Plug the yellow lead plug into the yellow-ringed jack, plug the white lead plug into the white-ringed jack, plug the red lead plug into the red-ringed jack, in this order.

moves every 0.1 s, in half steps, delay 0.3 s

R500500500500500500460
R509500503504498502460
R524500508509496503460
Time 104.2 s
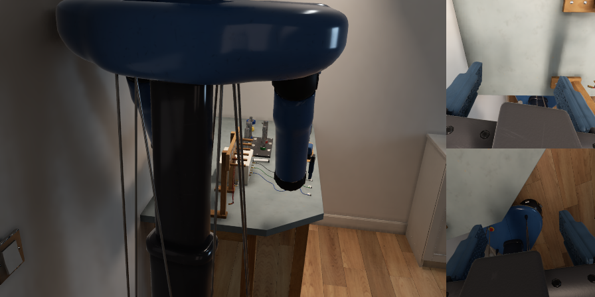C522 R571673608500600500594500466094e551638534 L465673657500600500594500466094e449633581

R544500512518492505500
R563500516526490507460
R576498517530488506460
R582494515531490503460
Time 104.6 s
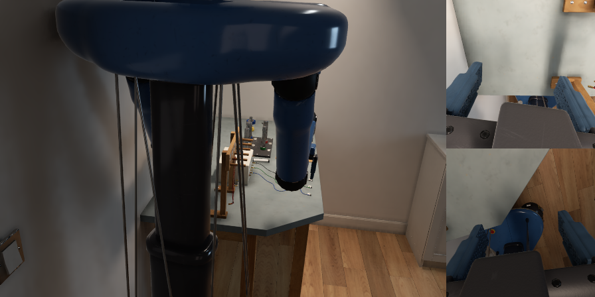C522 R574674609498600505595503468085e552638534 L464673657500600500594500466094e449633581

R581490511532492501467
R584486507534492497500
R585482501533494492500
R585478499532496491500
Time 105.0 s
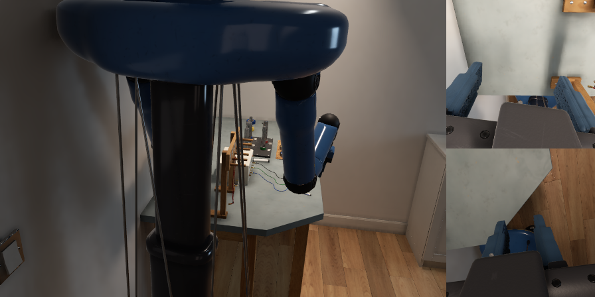C522 R591673613493596526597513478027e557638531 L465673657500600500594500466094e449633581

R588476492531498489500
R590474488530500487500
R591472481531502485500
R590470477528504481500
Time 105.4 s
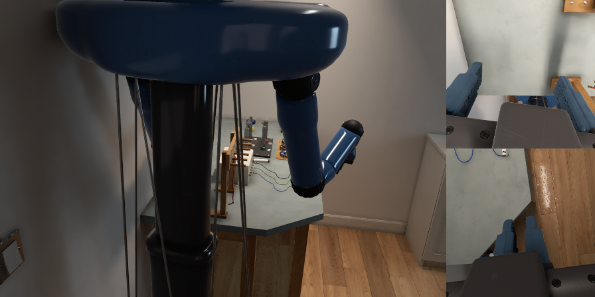C522 R610669613496587549598513486016e562639526 L464673657500600500594500466094e449633581

R577472475522504483500
R558478479517504486500
R533486485512502492500
R513494494
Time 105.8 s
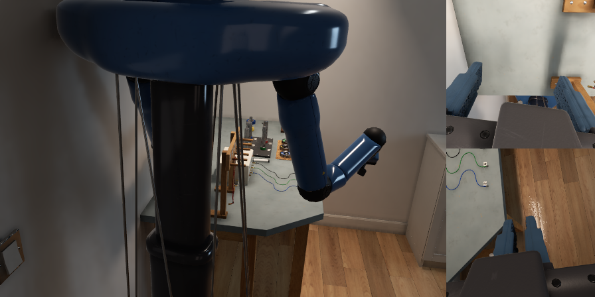C522 R630663609506574567599504486016e566639521 L465673657500600500594500466094e449633581

hold
hold
hold
hold
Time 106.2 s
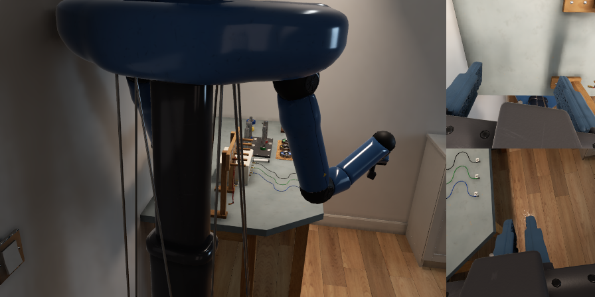C522 R636660606510569571599500486016e568639519 L465673657500600500594500466094e449633581

hold
B500498502
B499495505
B498492509
B497489512
B497485516
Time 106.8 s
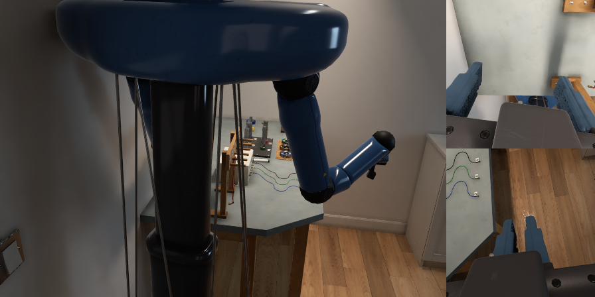C522 R636660606510569571599500486016e568639519 L464673657500600500594500466094e449633580

B497482519
B496479522
B495477525
B495473528
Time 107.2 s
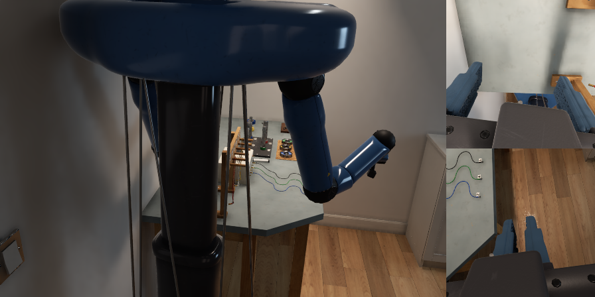C522 R636660609508569572599500489016e571639519 L463673653500600500595500470094e450633577

B495471531
B494468535
L502498499 B494465538
B493462540
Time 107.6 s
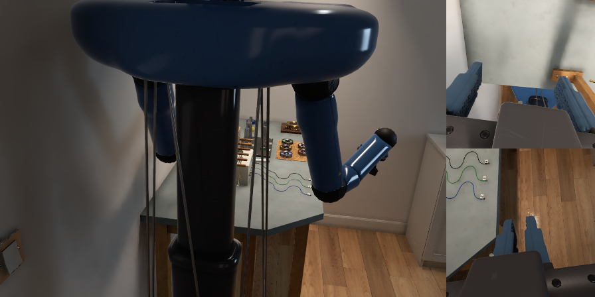C522 R636660615502569572600500497016e578639521 L460673646500600500597500477094e453633569

B493460542
B493458545
B493456547
B492454549
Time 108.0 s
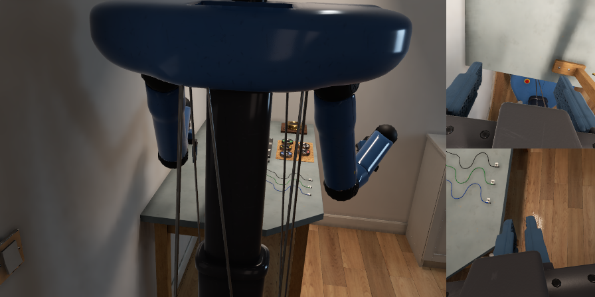C522 R636660625494569572600500508016e589639524 L457673635500600500599500488094e459633557

B492452551
B492450554
B491449555
B491447556
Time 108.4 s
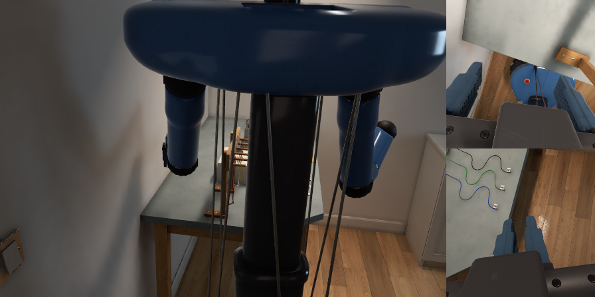C522 R633660636484569570597500522016e601639530 L455673621500600500600500503094e468633544

B491446557
B491445559
B491444560
B491444560
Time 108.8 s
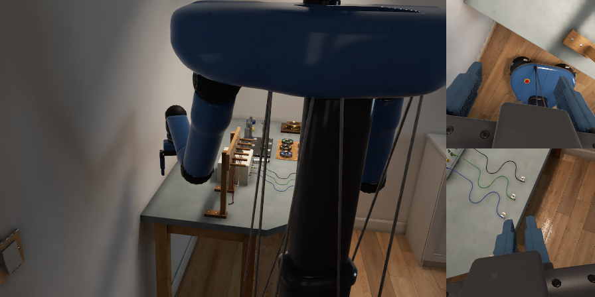C522 R629660649472569566592500538016e615639538 L455673604500600500598500519094e481633530

B491443561
B491443561
B491442561
B491443561
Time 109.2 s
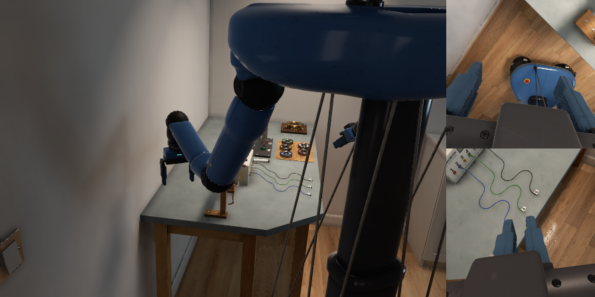C522 R621660661461569560584500554016e628639550 L459673586500600500593500537094e497633518

B491443561
B491444561
B491443560
B491444559
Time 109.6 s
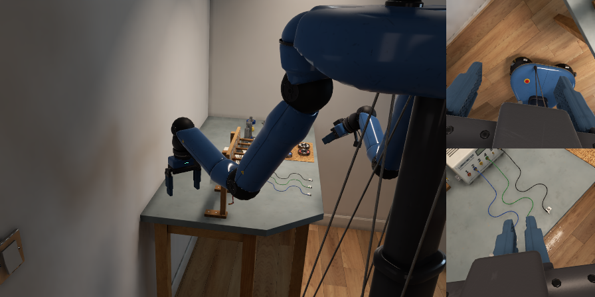C522 R611660673450569552572500569016e638639565 L466673568500600500584500554094e516633509

B491446558
B491448557
B492448555
B492449554
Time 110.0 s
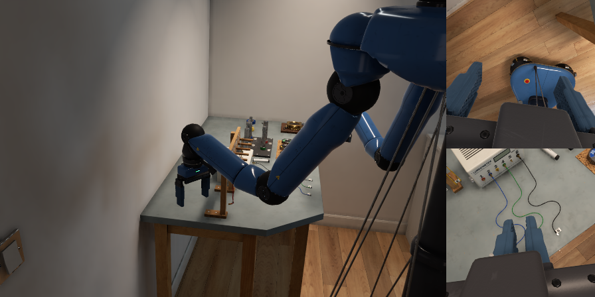C522 R599660682441569542558500581016e646639581 L476673552500600500573500568094e536633504

B492451552
B492453550
B492455548
B492457546
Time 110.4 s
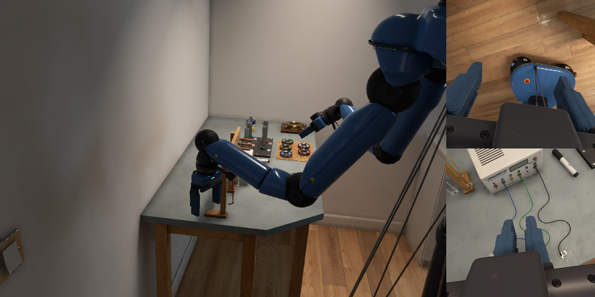C522 R587660688435569531543500590016e650639597 L487673540500600500560500580094e555633502

B493460543
R499500498 B494462541
B494465539
B494467536
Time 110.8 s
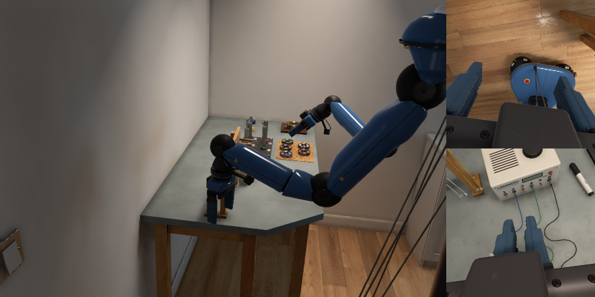C522 R575660692431569521530500596016e651639611 L499673531500600500548500588094e572633503

B494470532
B494472529
B495475527
B496478524
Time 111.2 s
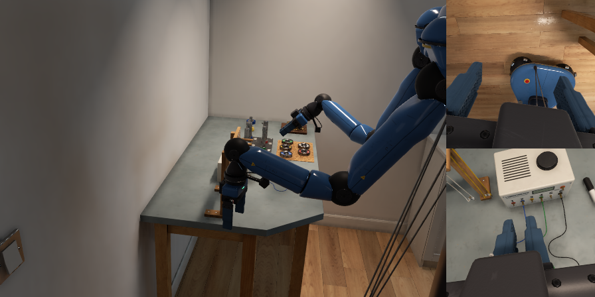C522 R565660694429569513518500598016e651639622 L509673524500600500537500593094e585633506

B496482520
B497485516
B498487513
B498490510
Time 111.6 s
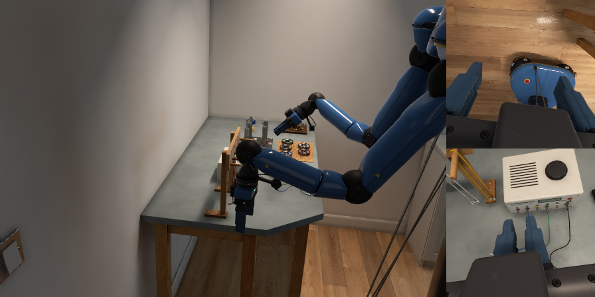C522 R559660695428569507510500600016e650639630 L517673521500600500529500596094e594633509

B498494507
hold
hold
hold
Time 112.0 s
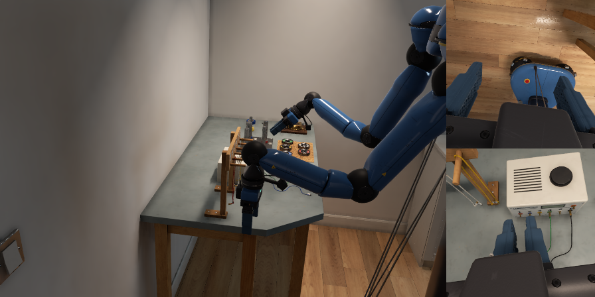C522 R555660695428569504505500600016e649639635 L521673519500600500525500597094e598633510

hold
hold
hold
hold
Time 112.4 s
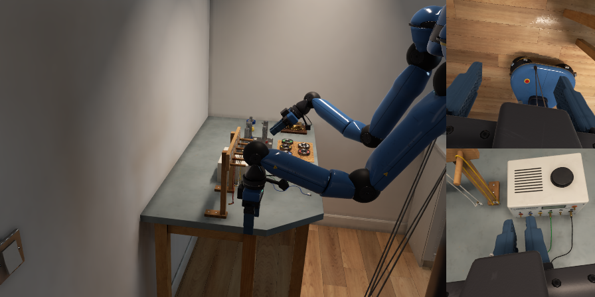C522 R555660694428569503505500600016e649639635 L521673519500600500525500597094e599633511

R500504500 L500504500
R500512500e500514500 L500514500e500514500
R501526497e500530500 L502526499e500530500
R500538500e500540500 L502538499e500540500
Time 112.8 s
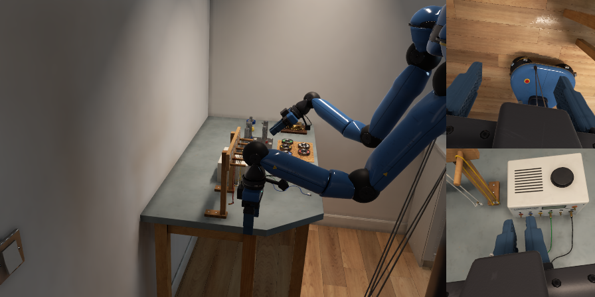C522 R555660695428569503505500600016e649639635 L521673519500600500525500597094e599633510

R500546500e502542499 L500546500e500542500
R500552500e502542499 L500552500e502542499
R500548500e502542499 L500546500e500540500
R500540500e500540500 L500540500e500540500
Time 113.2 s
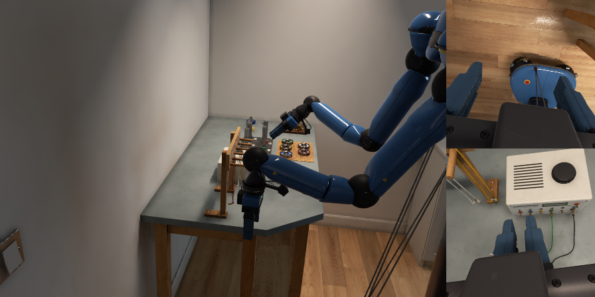C522 R555666694428569503505500600016e649645635 L521679519500600500525500597094e599639510

R500538500e500540500 L500540500e500540500
R500536500e500540500 L500536500e500540500
R500538500e500540500 L500538500e500540500
R500538500e500540500 L500538500e500540500
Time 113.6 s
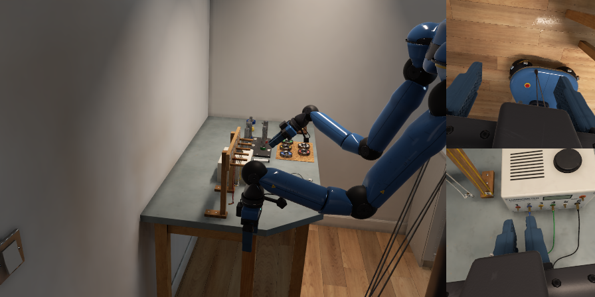C522 R555677695428569503505500600016e649654634 L521690519500600500525500597094e599648510

R502538499e500540500 L502538499e500540500
R502538499e500540500 L502538499e500540500
R501538502e500540500 L500538500e500540500
R501540502e500540500 L500540500e500540500
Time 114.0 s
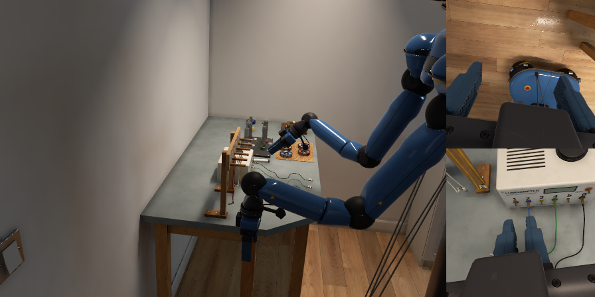C522 R555685695428569503505500600016e649663635 L521698519500600500525500597094e599656510

R500540500e500540500 L500540500e500540500
R500536500e500540500 L500536500e500540500
R500528500e498540501 L500528500e497540499
R500514500e498528501 L500514500e497526499
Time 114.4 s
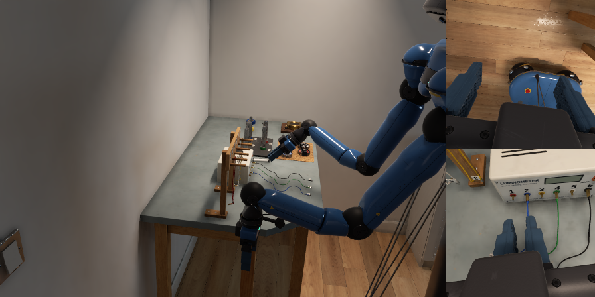C522 R555694695428569503505500600016e649672635 L521707519500600500525500597094e599665510

L500504500
hold
hold
R502502499
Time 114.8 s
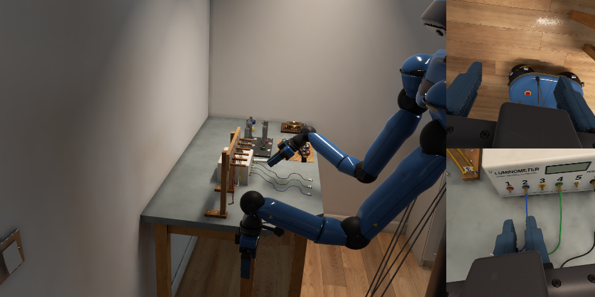C522 R555700695428569503505500600016e649680635 L521713519500600500525500597094e599673510

hold
R496502493499502498500
R483506478499504496500
R468512459500508493500
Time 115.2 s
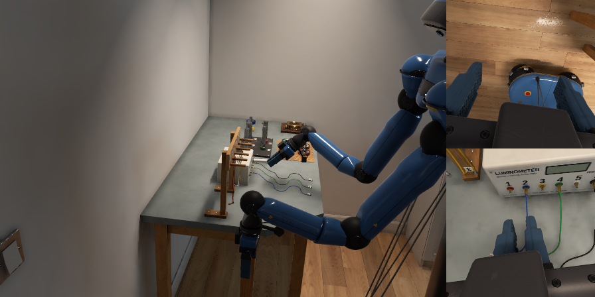C522 R555700695428569503505500600016e649679635 L521713519500600500525500597094e599673511

R453518440499512491500
R444522427499516488500
R442526423498516487500
R441524429498516487500
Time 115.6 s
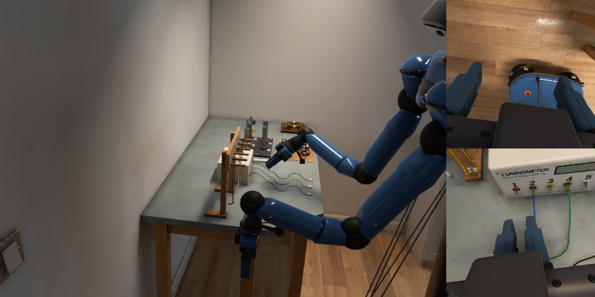C522 R551702690430572505508500600016e648680633 L521713519500600500525500597094e599673510

R439524437498514489500
R446522454497510492500
R457516478499506496500
R472510494
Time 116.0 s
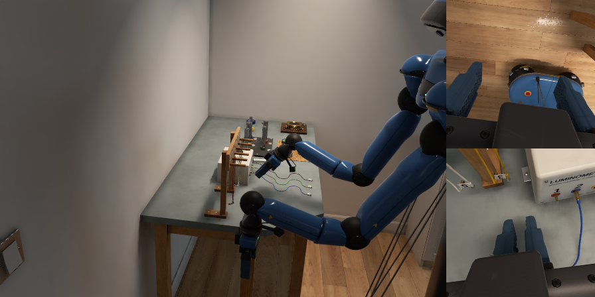C522 R539707674439578513520500598016e642679627 L521713519500600500525500597094e599673510

hold
hold
hold
hold
